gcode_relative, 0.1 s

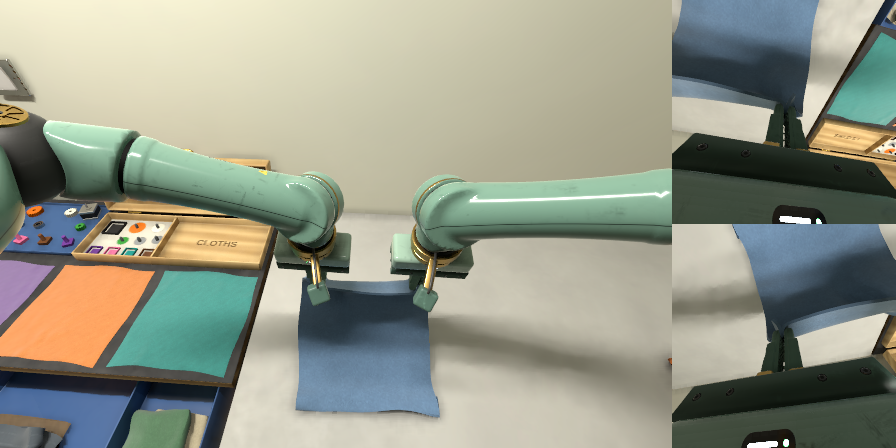R 475 -77 1013, 22 1 -97, -6 100 -1, 4. L 463 97 1009, 22 2 -98, -6 100 1, 4. Base. Head 9 43. Camera 121 12 1467, 72 11 -68, 15 -99 0

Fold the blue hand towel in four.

T1 G91 G1 X11.0 Y0.5 Z-8.3 A0.1 B-0.3 C0.0 S2.5
T2 G91 G1 X10.7 Y0.6 Z-8.5 A0.1 B-0.2 C0.0 S3.4
